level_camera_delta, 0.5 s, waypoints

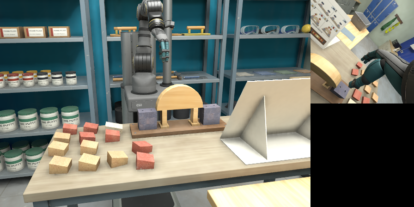R 29 112 952, 1 100 0, 19 0 -98, 70, tips 13 -2 105, 18 80 106, 4 80 105. Base. Camera 423, 0 30 95, 100 1 0

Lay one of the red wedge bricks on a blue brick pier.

R498500499500500500501t500500500i500500500m500500500 B515372499
